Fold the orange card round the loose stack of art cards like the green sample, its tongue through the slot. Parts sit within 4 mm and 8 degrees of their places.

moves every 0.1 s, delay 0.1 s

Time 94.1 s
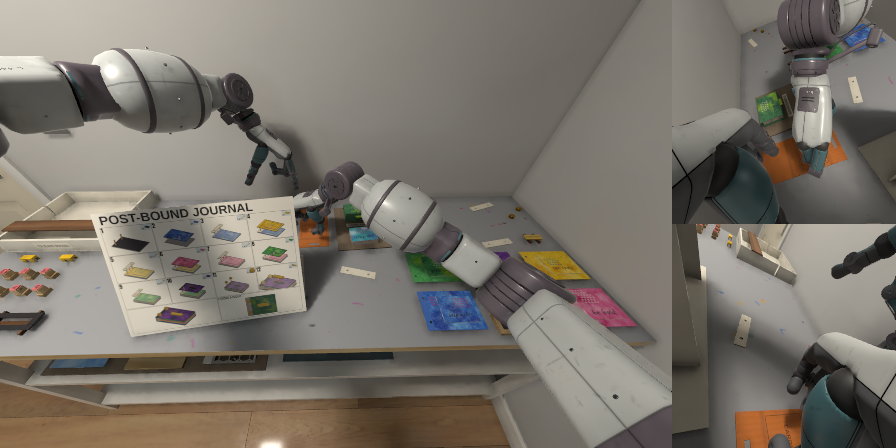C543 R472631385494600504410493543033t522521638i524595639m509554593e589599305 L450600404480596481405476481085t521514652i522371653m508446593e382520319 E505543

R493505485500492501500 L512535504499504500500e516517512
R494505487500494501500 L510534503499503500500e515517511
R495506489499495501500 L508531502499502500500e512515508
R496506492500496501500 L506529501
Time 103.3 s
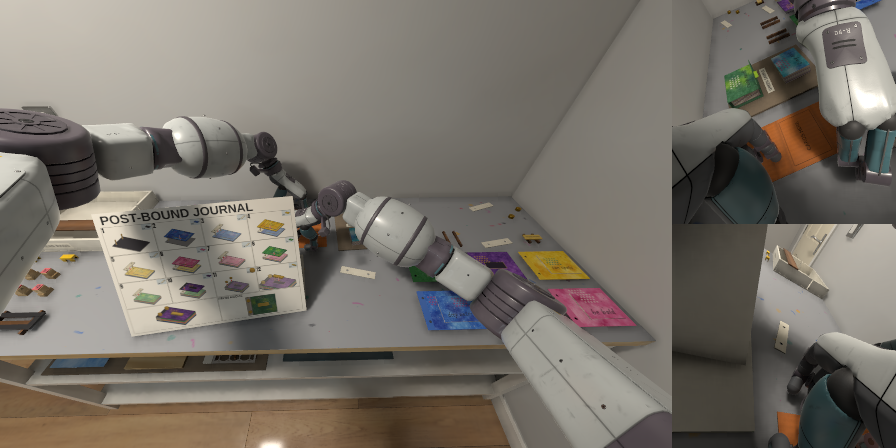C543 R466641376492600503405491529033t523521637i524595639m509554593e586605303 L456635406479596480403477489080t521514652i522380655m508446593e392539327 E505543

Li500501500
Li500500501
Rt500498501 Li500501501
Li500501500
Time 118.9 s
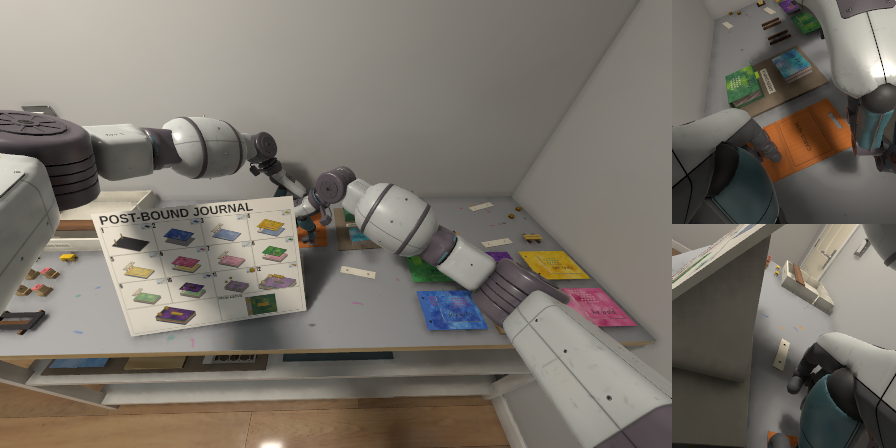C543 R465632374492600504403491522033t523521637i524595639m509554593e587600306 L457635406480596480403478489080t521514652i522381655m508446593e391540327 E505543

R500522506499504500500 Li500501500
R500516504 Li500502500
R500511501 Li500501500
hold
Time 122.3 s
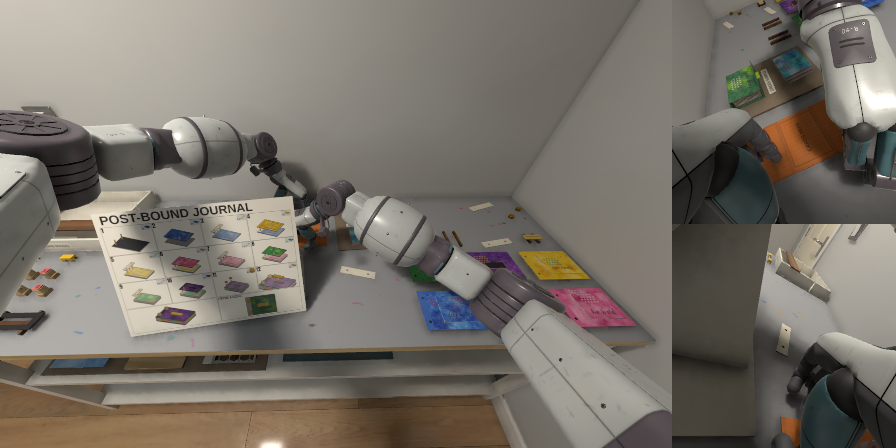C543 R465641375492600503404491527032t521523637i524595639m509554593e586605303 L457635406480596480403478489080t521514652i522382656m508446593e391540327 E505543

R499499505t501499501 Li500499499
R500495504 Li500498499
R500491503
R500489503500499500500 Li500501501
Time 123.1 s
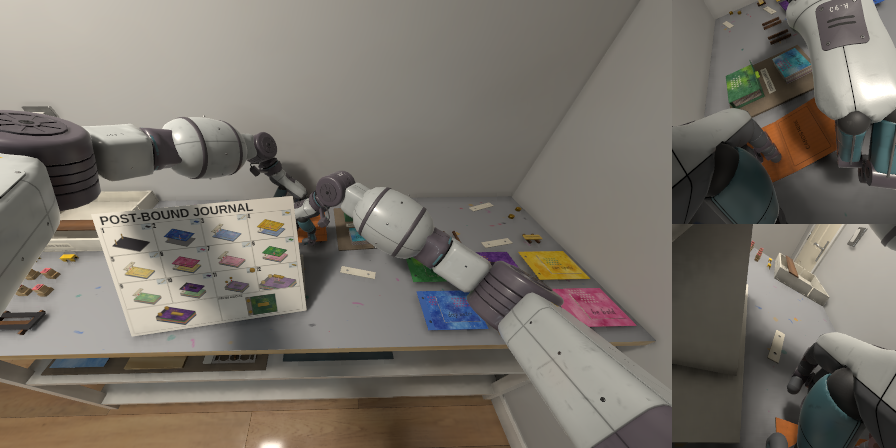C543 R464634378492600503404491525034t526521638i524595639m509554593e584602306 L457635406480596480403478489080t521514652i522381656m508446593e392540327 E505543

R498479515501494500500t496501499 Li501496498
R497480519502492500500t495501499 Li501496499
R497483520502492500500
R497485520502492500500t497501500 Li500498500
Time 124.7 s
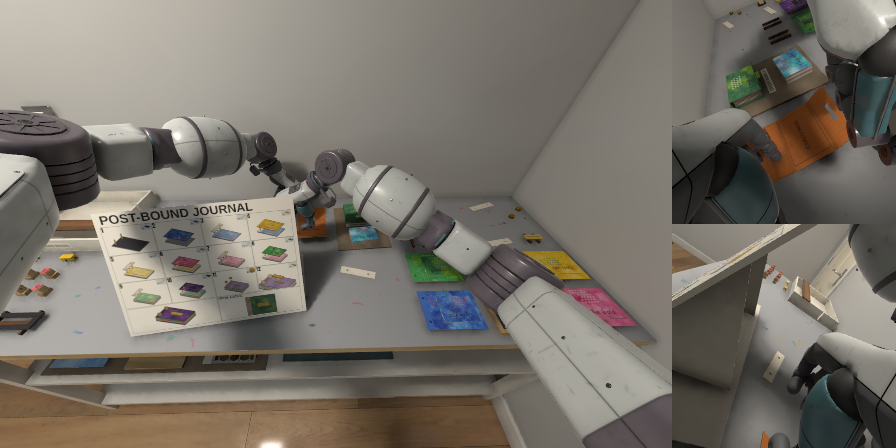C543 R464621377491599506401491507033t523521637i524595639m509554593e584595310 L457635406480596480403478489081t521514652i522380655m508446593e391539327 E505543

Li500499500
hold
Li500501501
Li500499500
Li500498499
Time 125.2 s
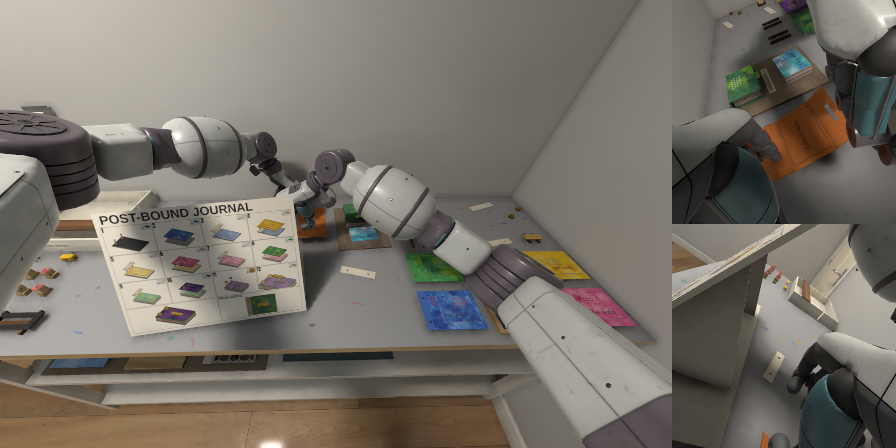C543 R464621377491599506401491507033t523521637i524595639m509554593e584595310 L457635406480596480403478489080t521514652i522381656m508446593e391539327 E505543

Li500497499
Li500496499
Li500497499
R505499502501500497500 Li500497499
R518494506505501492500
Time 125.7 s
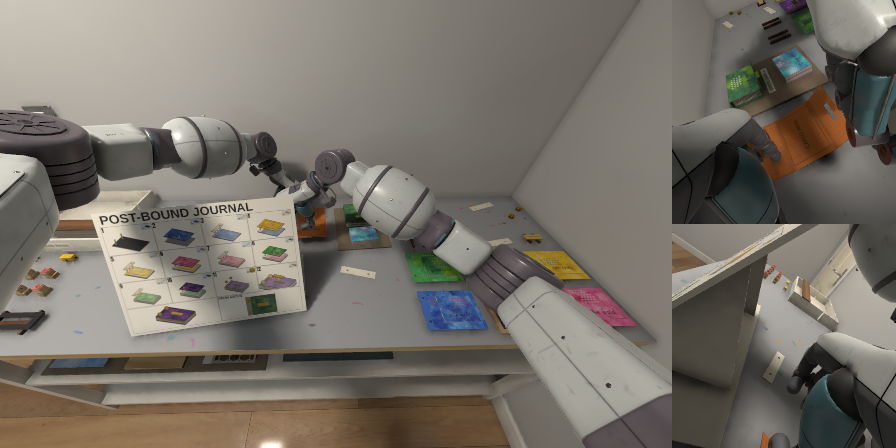C543 R464621377491599506401491507033t523521637i524595639m509554593e584595310 L457635406480596480403478489081t521514652i522380655m508446593e391539327 E505543

R532492511508503488500e520477504 L499505499500500503500
R542496514505504490500e525480500 L497500499503501503500
R549501514501504492500 L495495499506503504500
R551503514499503494500 L495492499507503503500i500501500
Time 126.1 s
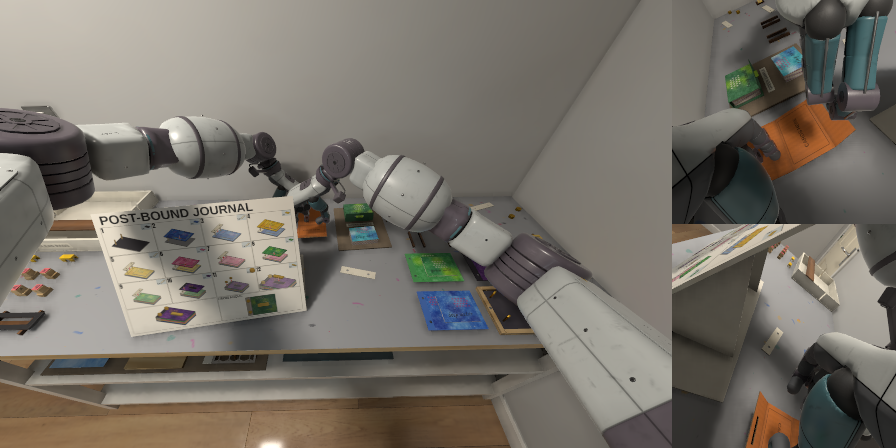C543 R479619382506599514401504511033t523521637i524595639m509554593e591588311 L456635406479596484403477489082t521514652i522377654m508446593e390539326 E505543

R548502517499503494500 L497491499508503502500i500495499
R543504525499505493500 L498494499508502501500i500493499e490488494
R532505535499508493500 L500498498508502501500
R516507545499509494500 L499501499507502501500
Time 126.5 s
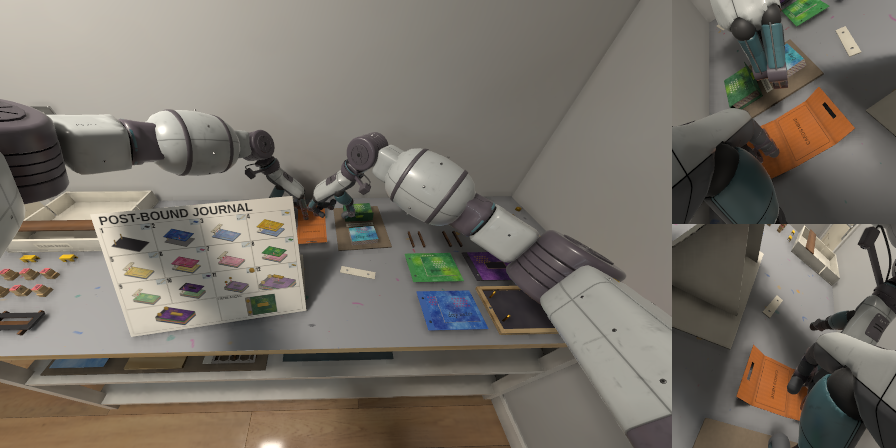C543 R498620391515598512402513518033t523521637i524595639m509554593e599584309 L454632406476597495404475490085t522514652i522371653m508446593e385534323 E505543

R502508551500509494500e468484520 L500501499507502501500
R495508554501509494500e460482522 L500501499507502501500
R490508552501509494500e453482522 L499500498508502500500
R480510547501509494500e444484520 L499500498508502500500
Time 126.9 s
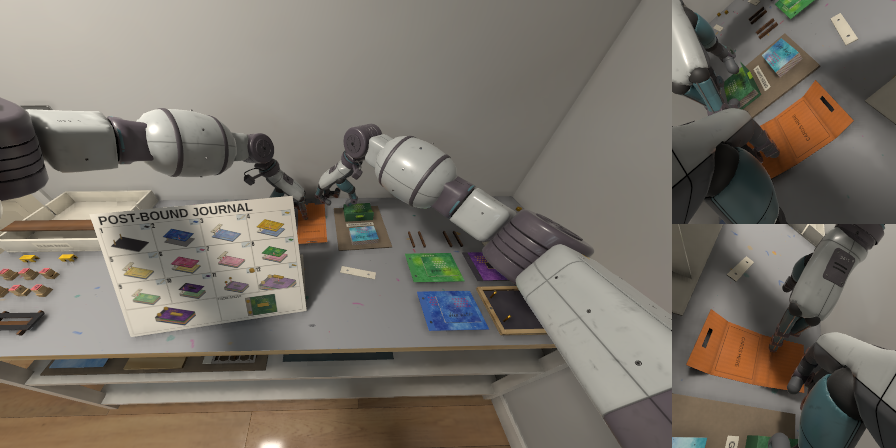C543 R501623411525597508407521530033t523521637i524595639m509554593e588578316 L455632406474596506404475490084t522514652i522373654m508446593e382531321 E505543

R468513539501510494500e437485518 L500500498508502501500
R456514528501509494500e433486514 L501500498507502501500
R457513518502507495500 L500501498506502500500
R472507508
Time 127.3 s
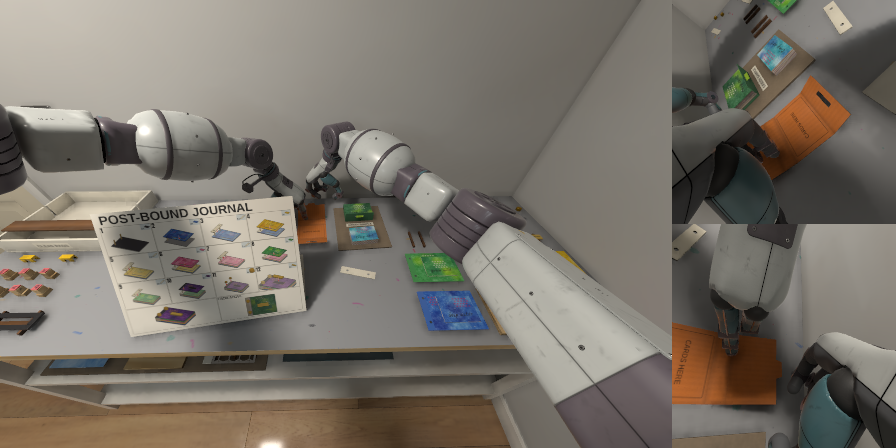C543 R488628426533594503414529542033t523521637i524595639m509554593e562571324 L455632405473595518404475490084t522514652i522373654m508446593e379528318 E505543

L500500499
hold
hold
hold
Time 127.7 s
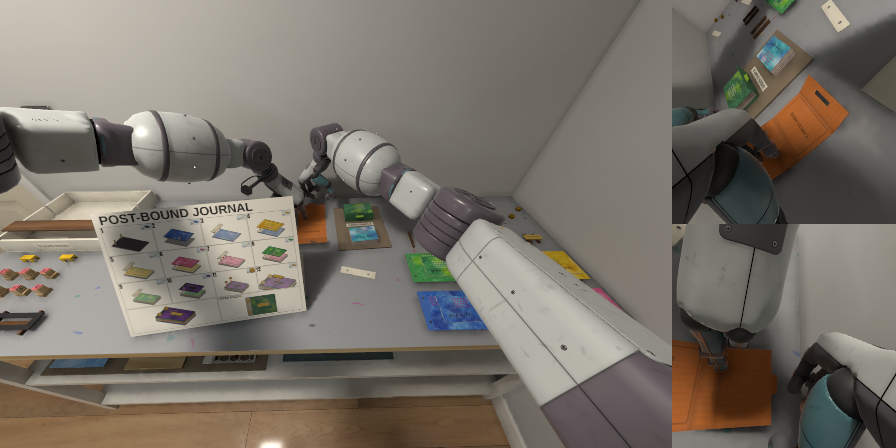C543 R484629427534594504415529544033t523521637i524595639m509554593e553570325 L454632405474595520404475490084t522514652i522373654m508446593e377528318 E505543

hold
R497500499
R497500499 L499500500
hold
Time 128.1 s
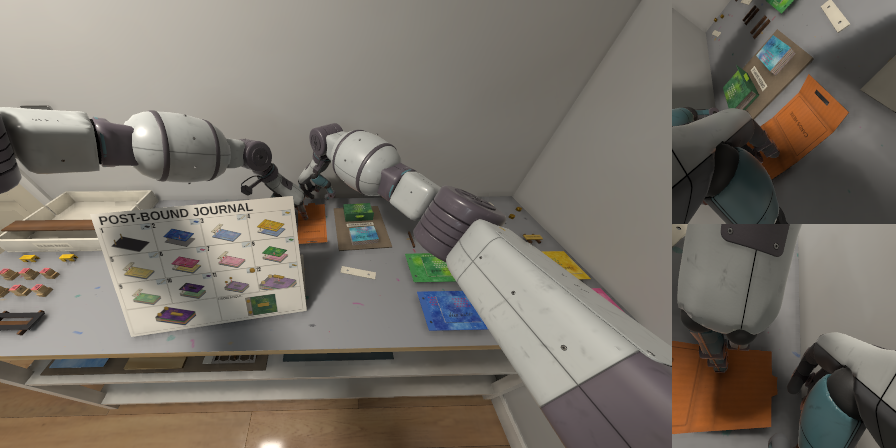C543 R483629427534594505415529544033t523521637i524595639m509554593e554570324 L454632405474595519404476490084t522514652i522373654m508446593e378528318 E505543

hold
L500501500
R500500500
hold
hold
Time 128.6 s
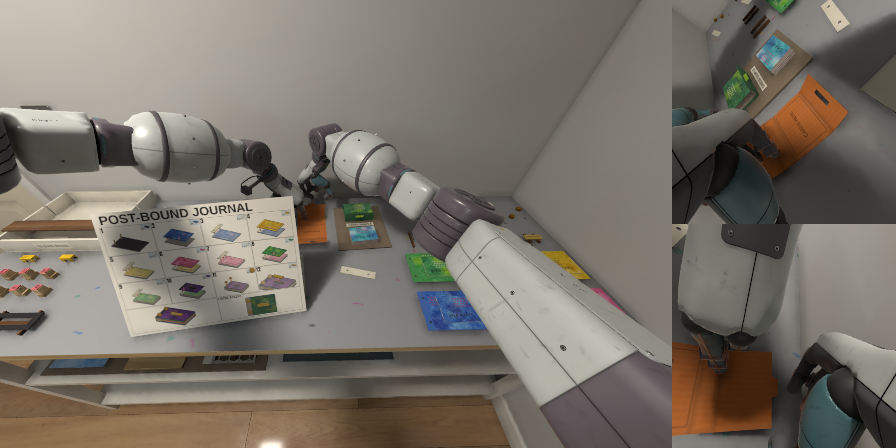C543 R483629427534594505415529544033t523521637i524595639m509554593e554570325 L454632405474595519404475490084t522514652i522373654m508446593e377528318 E505543

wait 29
R500502500
R501513500
R501525500500499500500
R500524499
R497515497
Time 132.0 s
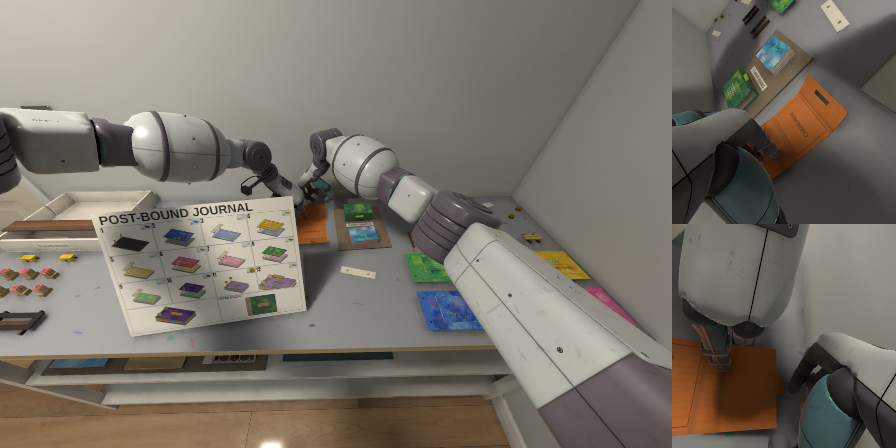C543 R483634427534594505415529543033t523521637i524595639m509554593e553573324 L454632405474595520404475490084t522514652i522373654m508446593e377528318 E505543

R497505490 L500501500
R499502484 L500504499
R501499488 L500509499500499500500
R501497495499500500500 L501512500
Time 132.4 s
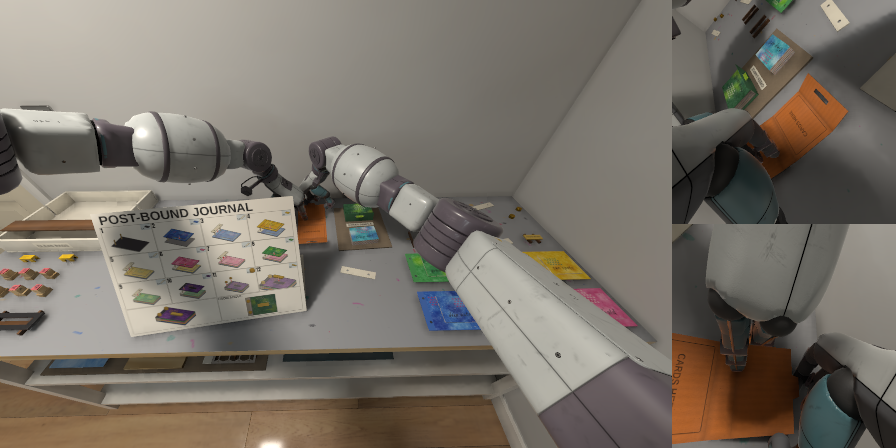C543 R483638423534594505414529543033t523521637i524595639m509554593e557577323 L454633405474595519404476490084t522514652i522373654m508446593e377529318 E505543

R500493497498501501500 L500510500
R500489496496501502500 Li500496499
R501487494495502503500
R501486493494503503500 L499505500500500502500
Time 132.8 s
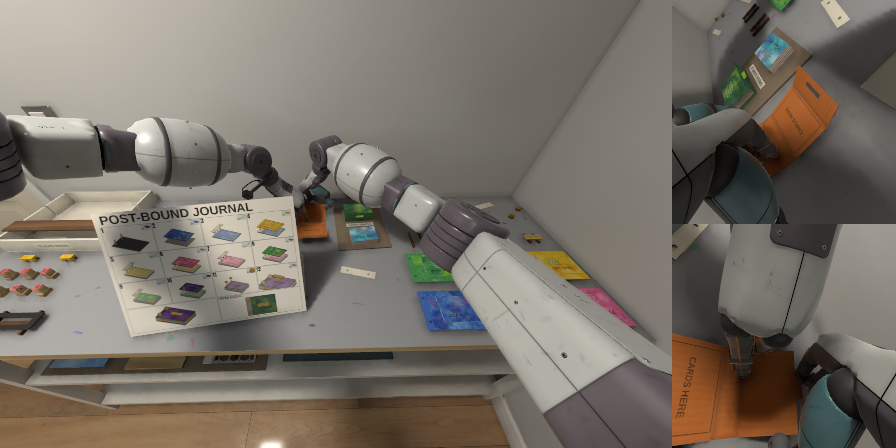C543 R483636421533594502415529543033t523521637i523595639m509554593e558576323 L454635405475595520403477489085t522514652i521371653m508446593e377531318 E505543

R502487492492503504500
R501487491491503504500e503493501
R501489489492503504500 Li502500500
R501490488492503504500i500499499
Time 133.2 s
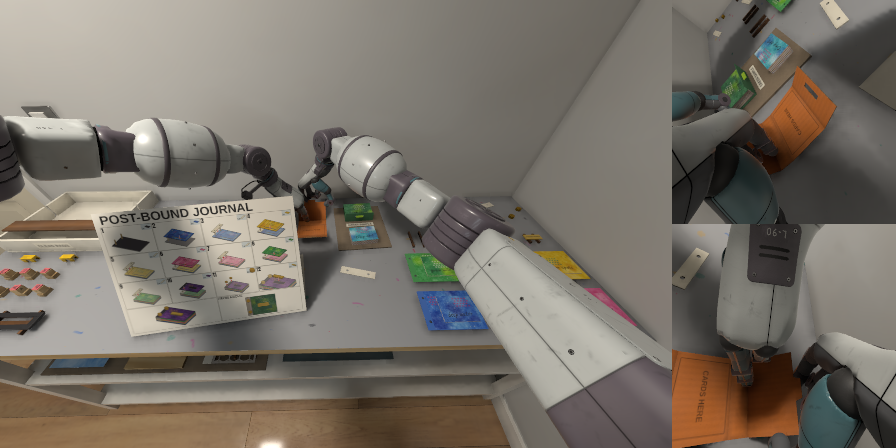C543 R483630417528596492415529544033t523521637i523596639m509554593e559574323 L454635405476595520403477490086t522514652i521369652m508446593e377531318 E505543

R501492487
R502494490i500499500 L499505500i501504502
R501497503502499498500i500499500
R501498517506497497500 Li501505502
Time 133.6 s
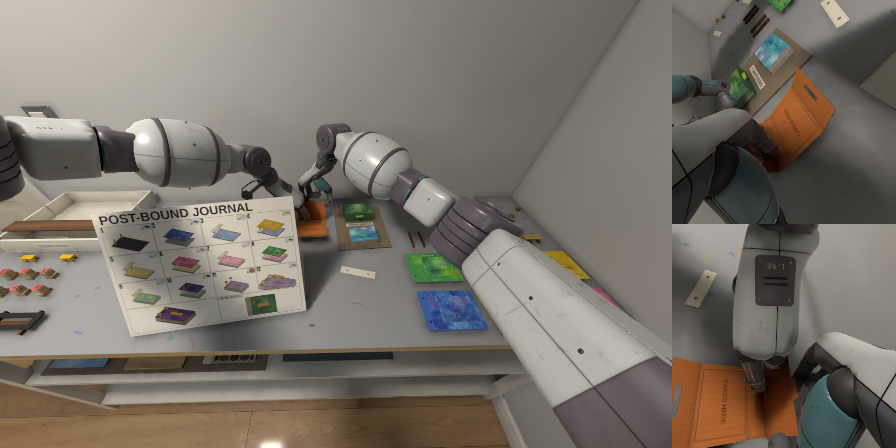C543 R483626411524596485415529544033t524521637i524595639m509554593e563575323 L455635405476595520403477490087t522514652i521367651m508446593e377531318 E505543

R503497525509496496500
R507496526509496495500i500499500 Li502505502
R506496517506498496500
R502499506503499499500i500501500
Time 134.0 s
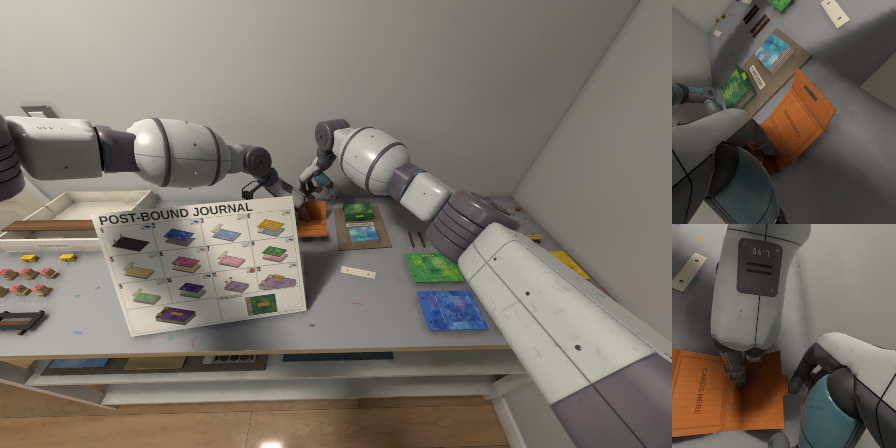C543 R486625420530595495415529543033t523521637i524594639m509554593e560571324 L455635405476595520403477490086t522514652i521368652m508446593e377531318 E505543

Ri500501500 Li502506502
hold
hold
Li502506502
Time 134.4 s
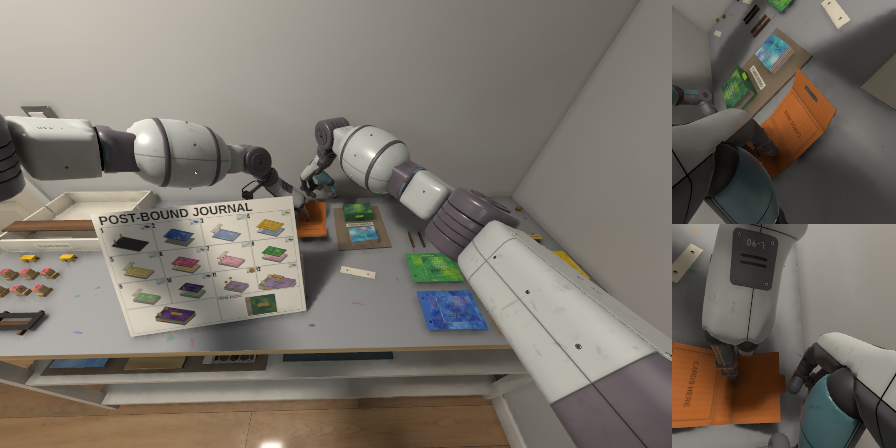C543 R486624422531595498415529543033t523521637i524595639m509554593e560571324 L455635405476595520403478489086t522514652i522369652m508446593e377531318 E505543

R500501501 Li501507502
R501501501
hold
Li502507502
R500501501 Li502508503
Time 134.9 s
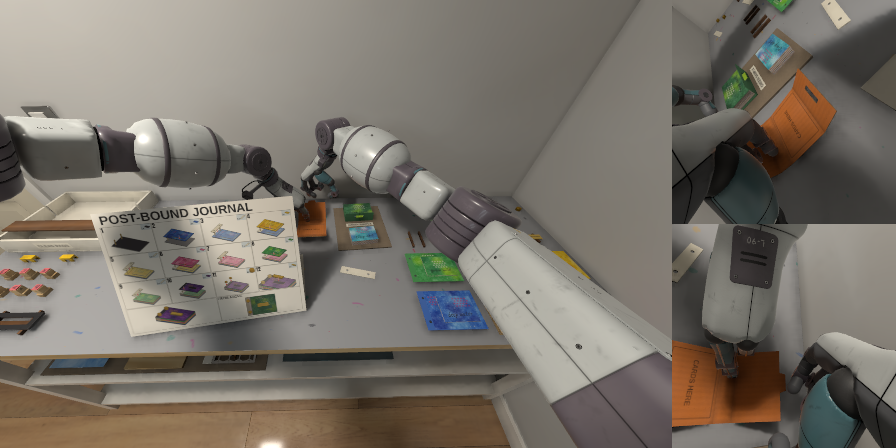C543 R486624422531595498415529543033t523521637i524595639m509554593e560571324 L455635405476595520403478489086t522514652i521370652m508446593e377531318 E505543

Li502510503
Li502512503
Li502512503
R502499500t500499502i500501502 L497505500t500494501i501512503
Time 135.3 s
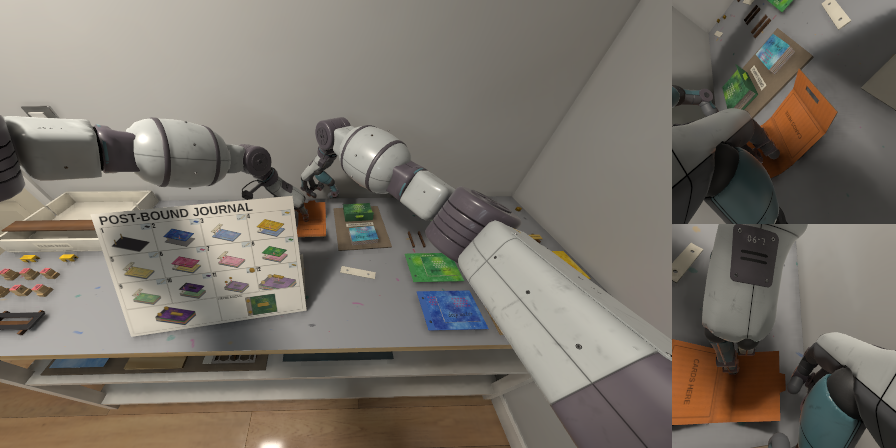C543 R486624422531595498415529543033t523521637i524595639m509554593e560571324 L455635405476595520403478489082t522514652i522376654m508446593e377531318 E505543

R517491499501496502500t499495508i499502506 L497499500t500491501i500508501e504492502
R534481496502491505500t498493513i498507513 L497492500498500503500t500489501i500508500e504488501
R543478486504487508500t498493512i498509513 L498484500t500490500i500508499
R540481474505485508500t500491508i499506507e565513482 L500478500498499501500t500490500i500508499
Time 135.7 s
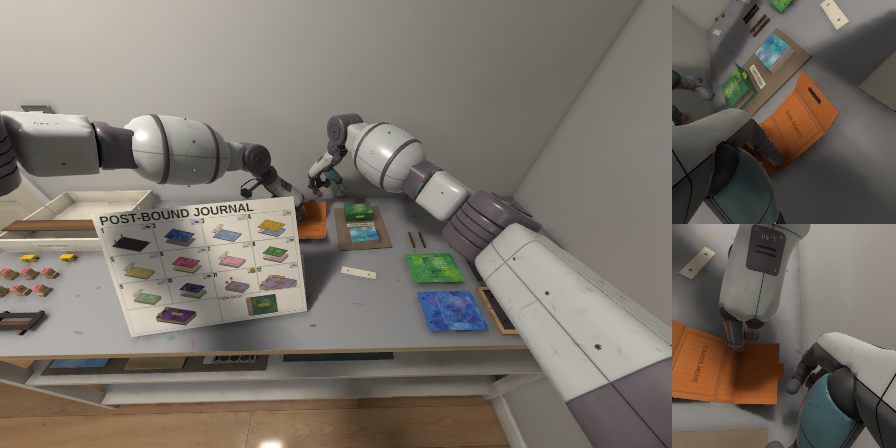C543 R495620421527596503410524537043t522515648i522602650m509554593e569572323 L454633405475595519403476490066t522503653i522387655m508446593e377529317 E505543

R534488467506484507500t501490503i500509502e561516479 L496480498498498500500t500490500i500509498
R528489467506483507500t501489501i500511501 L491482500498498499500t500490499i500509492
R524489468506483507500t501489500i500513500 L485483502499497498500t500490495i500507492
R524492468505484506500t499488500i500507501 L480487501498496498500t501489488i501504492
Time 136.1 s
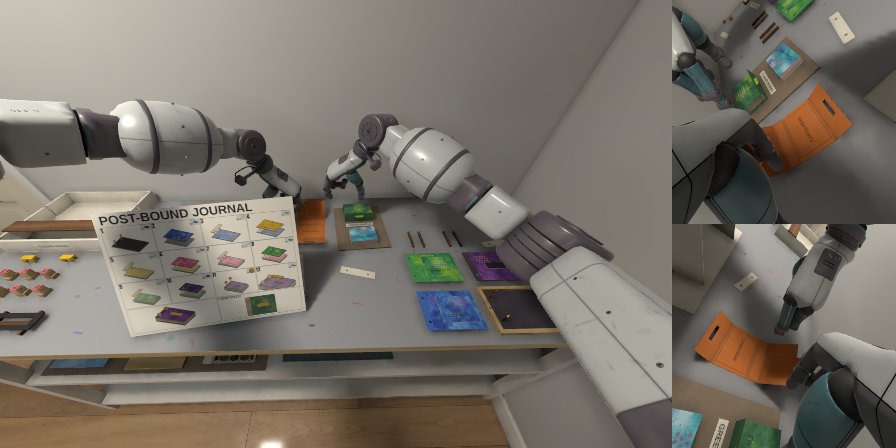C543 R507614408514597518402512516062t522502654i521615655m509554593e593577314 L452624405475595516403477488046t522489653i522400649m508446593e375526316 E505543

R526493466505485506500t499489499i500510499 L478488503498495498500t501492489i501504492e487497489
R528493464505485506500t499490498i501509498 L477489505499494497500t500499496e488497490
R525501464505486505500 L480493509499492497500t501499495i501501496
R520510467504487505500 L483494514499492497500t501497496i500501501
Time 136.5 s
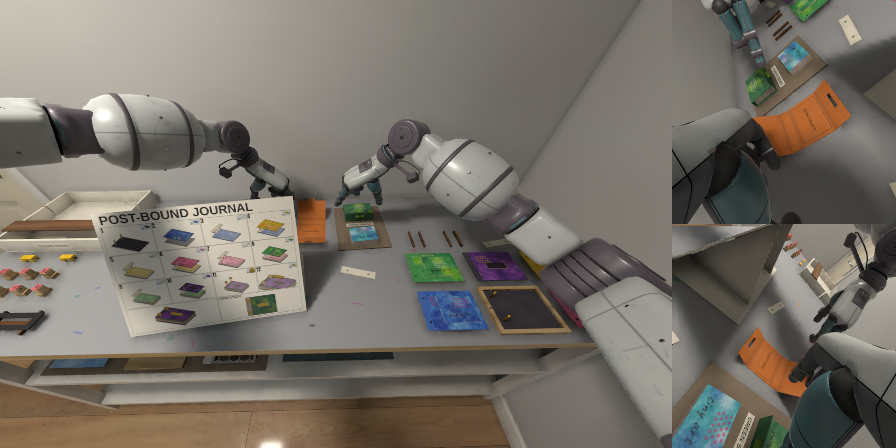C543 R518611394502596528400503495082t521488652i522627654m509554593e611583302 L442620406478597513404480481035t523481642i523405640m508446593e370525312 E505543

R511520474502491503500 L488497518499492497500t500500498i500500499
R506525483e513511484 L491499522500491497500t500500498i500500499
R501523492 L495501523500491497500t500500499
R501520497 L497501522500491498500e511501509
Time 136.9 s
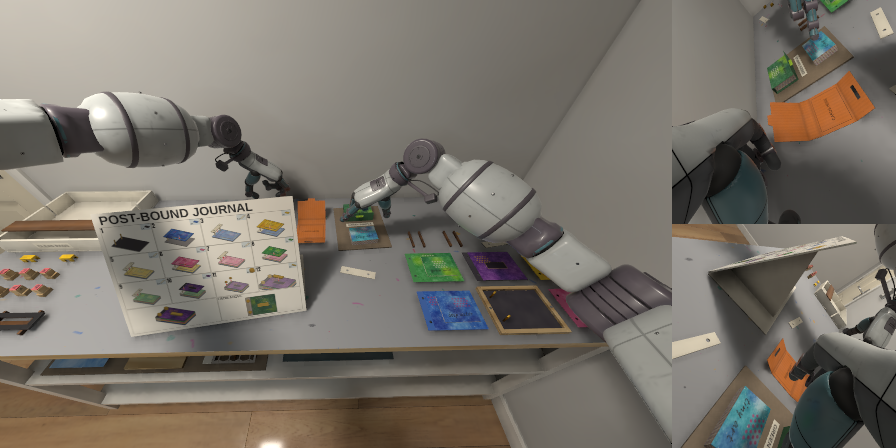C543 R522619385495595531401500485085t521486652i522629653m509554593e620589293 L438618414481598509406484469033t524479638i524405639m508446593e370526312 E505543

R500512499 L500500515
hold
hold
L499500499
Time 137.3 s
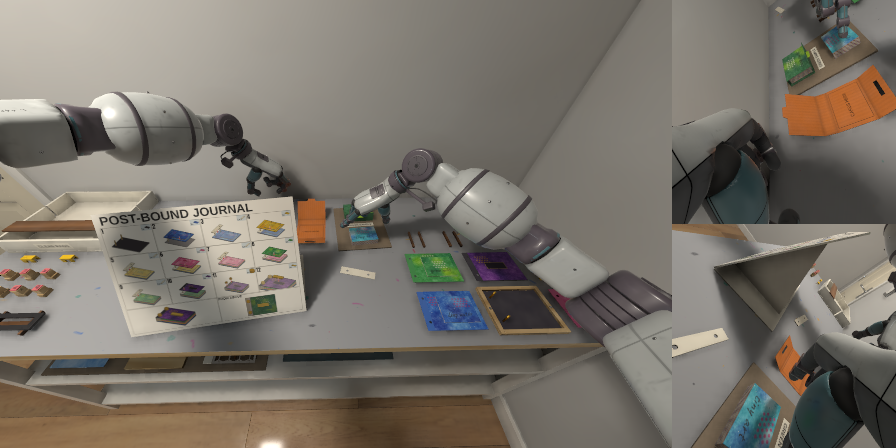C543 R522623385495595531401500485085t521486652i522629653m509554593e620591291 L438619419481598507408485463033t524478638i524405639m508446593e373527314 E505543

L499500500
hold
hold
R501500500 L501500500
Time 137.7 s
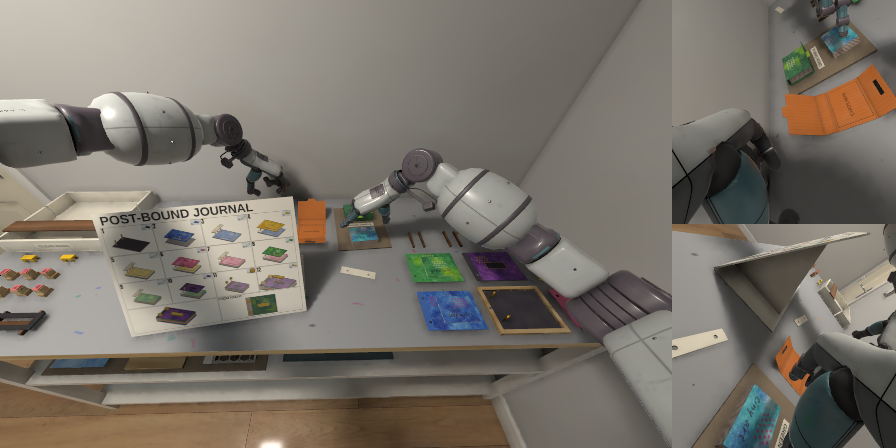C543 R522623385495595531401500485085t521486652i522629653m509554593e620591291 L438619419481598508408485463033t524478638i524405639m508446593e373527314 E505543

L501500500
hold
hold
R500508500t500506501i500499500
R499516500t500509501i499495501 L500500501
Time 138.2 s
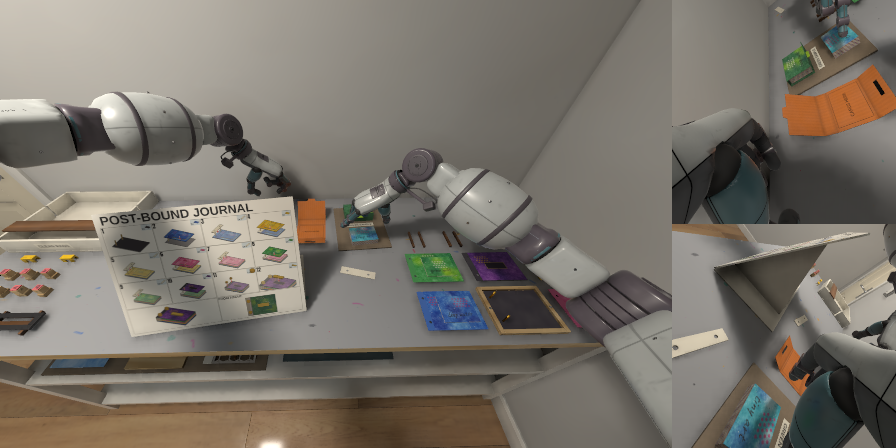C543 R522623385495595531401500485085t521486652i522629653m509554593e620591291 L438619419481598508408485463033t524478638i524405639m508446593e373527314 E505543

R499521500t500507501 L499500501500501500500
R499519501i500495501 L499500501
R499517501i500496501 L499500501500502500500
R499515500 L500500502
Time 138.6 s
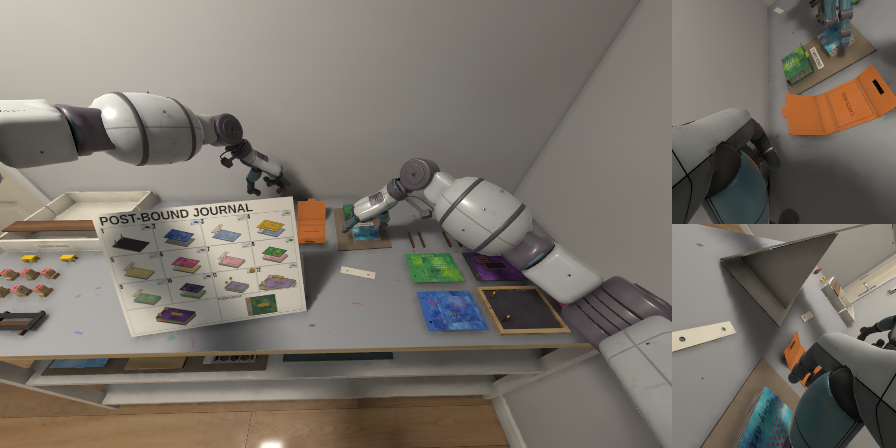C543 R522630385495595530401500485074t522495653i521624654m509554593e619594290 L438619419481598508408485464033t524478638i524405639m508446593e373528315 E505543

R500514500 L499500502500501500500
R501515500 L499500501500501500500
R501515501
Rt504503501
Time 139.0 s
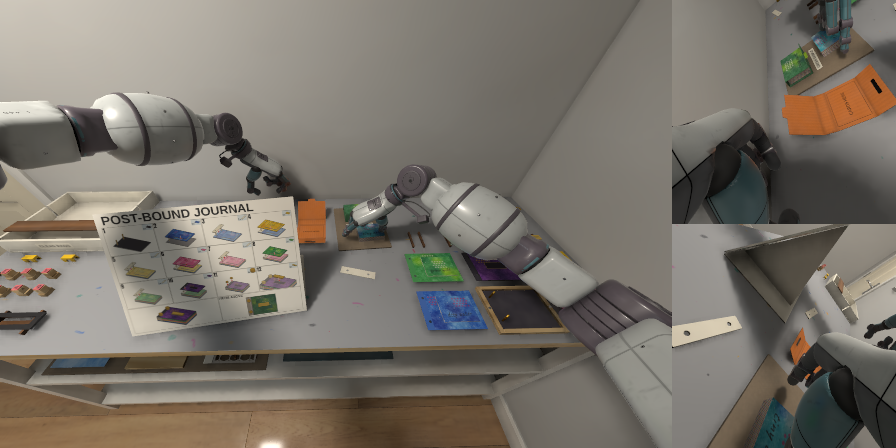C543 R522634385497595531401502485074t518493652i521621655m509554593e619596290 L437618420482598508407486466033t524478638i524405639m508446593e374529316 E505543

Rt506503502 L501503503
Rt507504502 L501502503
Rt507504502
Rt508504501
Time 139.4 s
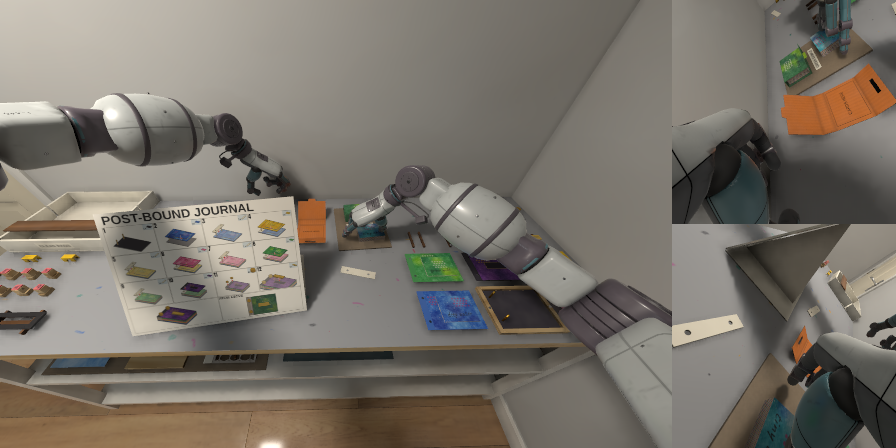C543 R522634385499595532401504486074t518493653i521621655m509554593e619595291 L437619420482598509407486466033t524478638i524405639m508446593e374529316 E505543

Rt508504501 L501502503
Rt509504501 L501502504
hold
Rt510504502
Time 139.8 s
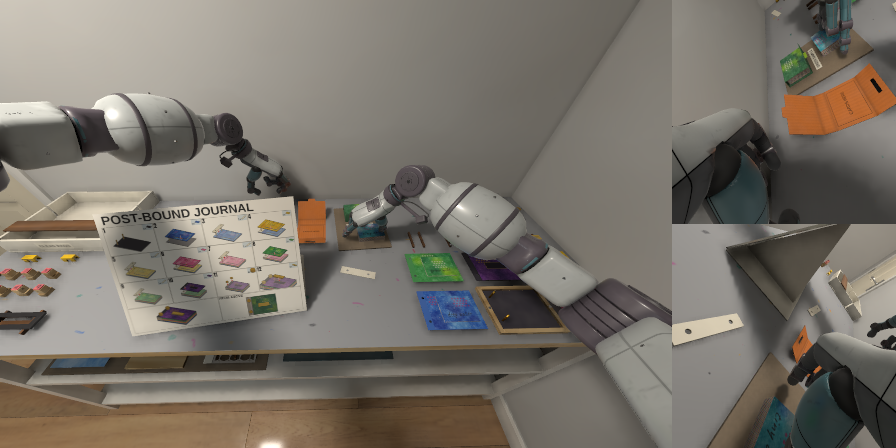C543 R522634385499595532401504486073t519494653i521621655m509554593e619595291 L437619421482598509407486466033t524478638i524405639m508446593e374529316 E505543

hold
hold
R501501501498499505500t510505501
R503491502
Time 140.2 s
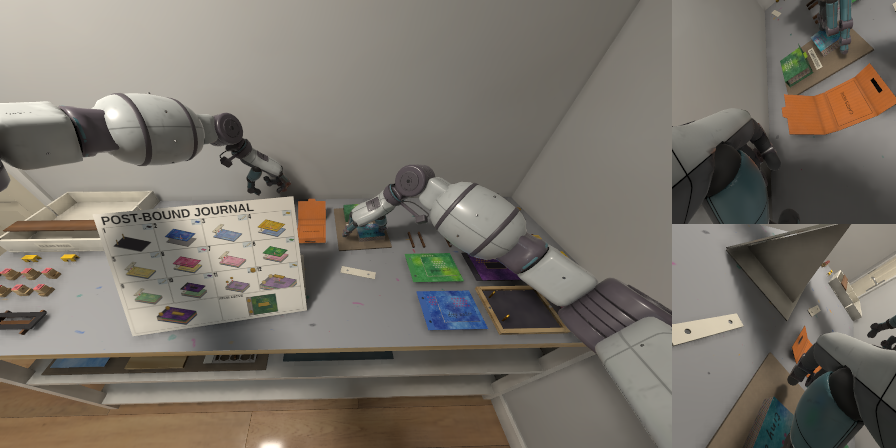C543 R522634385499595532401504485073t520494653i521621655m509554593e619595291 L438619421482598509407486466033t524478638i524405639m508446593e374529316 E505543

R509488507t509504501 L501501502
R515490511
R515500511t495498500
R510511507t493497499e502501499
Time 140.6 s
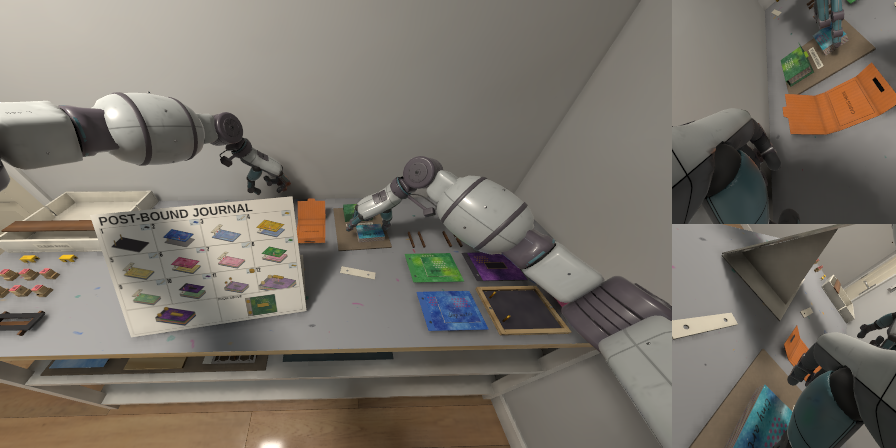C543 R526630388495595531401500485069t529498654i521621655m509554593e619594290 L438619421482598508407485466033t524478638i524405639m508446593e374529315 E505543

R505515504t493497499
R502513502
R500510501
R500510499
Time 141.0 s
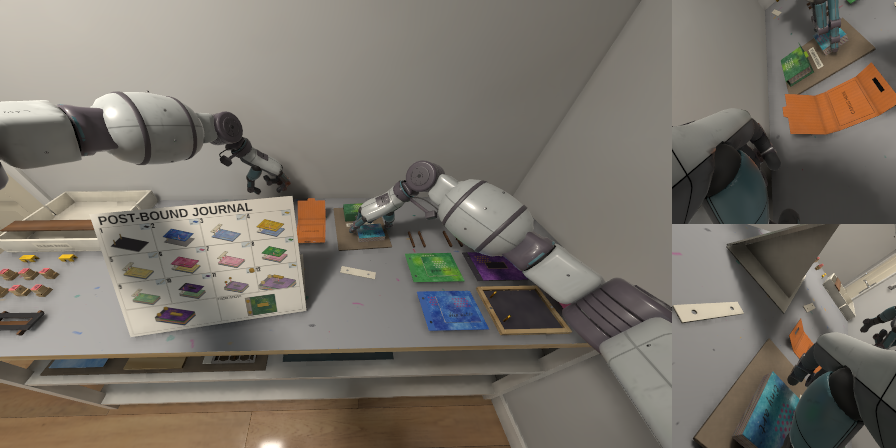C543 R528634389495595531401500485072t521495653i521621655m509554593e620594289 L438618420482598508407486466033t524478638i524405639m508446593e374529315 E505543

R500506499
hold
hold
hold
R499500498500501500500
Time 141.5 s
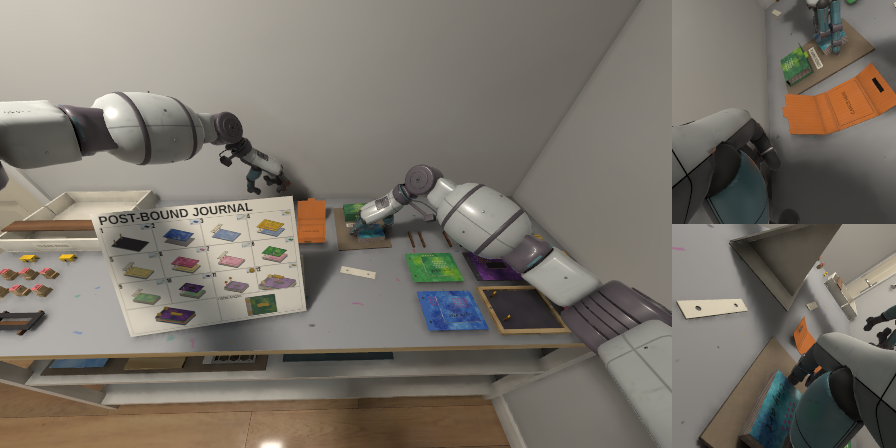C543 R528637389495595531401500485072t521495653i521621655m509554593e619595289 L438618420482598508407485466033t524478638i524405639m508446593e374529315 E505543

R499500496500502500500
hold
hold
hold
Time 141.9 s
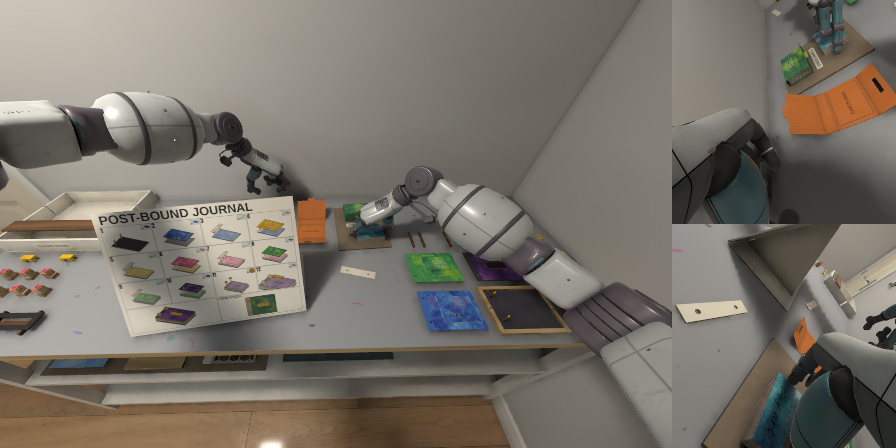C543 R527637388495595531401500486072t521495653i521621655m509554593e620596288 L438618420482598508407485466033t524478638i524405639m508446593e374529315 E505543

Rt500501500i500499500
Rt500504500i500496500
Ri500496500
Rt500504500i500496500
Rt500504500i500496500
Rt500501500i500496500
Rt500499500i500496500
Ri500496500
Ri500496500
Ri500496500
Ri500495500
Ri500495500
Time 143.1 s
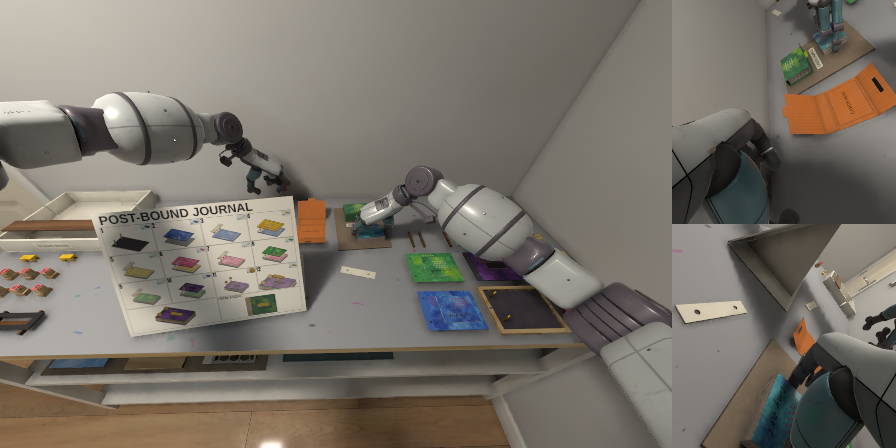C543 R527636388495595531401499486064t521498653i521610655m509554593e620596288 L438618420482598508407486466033t524478638i524405639m508446593e374529315 E505543

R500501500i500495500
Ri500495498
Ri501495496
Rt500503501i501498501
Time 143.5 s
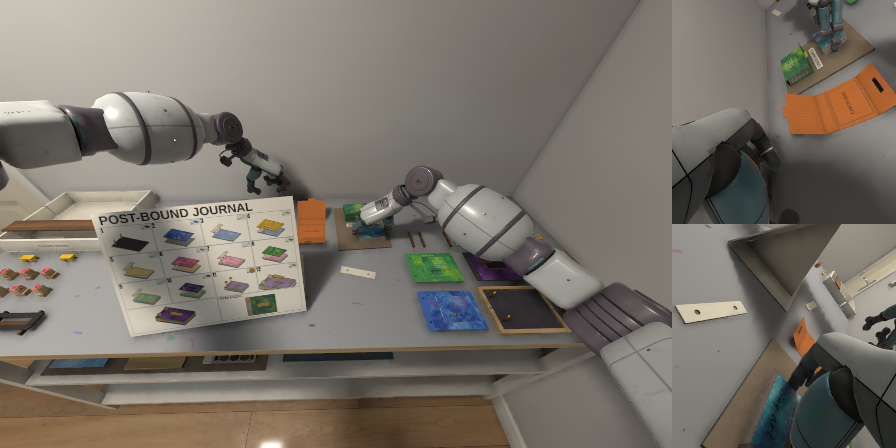C543 R527636388495595531401499486062t521498653i521605654m509554593e620596288 L438618420482598508407486466033t524478638i524405639m508446593e374529315 E505543

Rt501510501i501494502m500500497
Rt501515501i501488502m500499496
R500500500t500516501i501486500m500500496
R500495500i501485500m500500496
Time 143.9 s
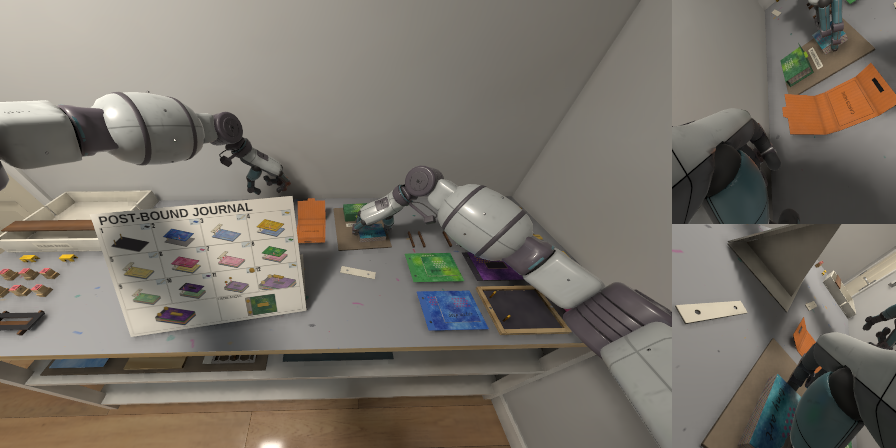C543 R527636388495595531401499486059t521500653i521604654m509554590e620596288 L438618420482598508407485466033t524478638i524405639m508446593e374529315 E505543

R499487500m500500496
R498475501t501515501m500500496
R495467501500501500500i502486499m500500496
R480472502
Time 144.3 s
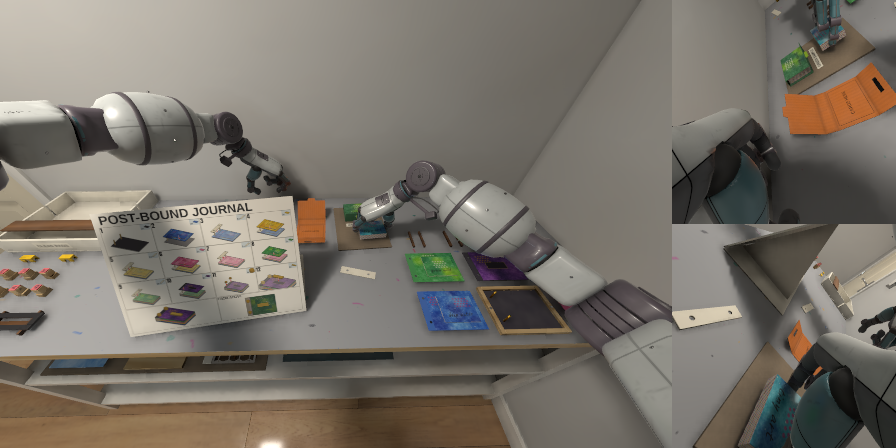C543 R527631388495595531401500486059t521500653i521604655m509554585e620594289 L438618420482598508407485466033t524478638i524405639m508446593e374529315 E505543

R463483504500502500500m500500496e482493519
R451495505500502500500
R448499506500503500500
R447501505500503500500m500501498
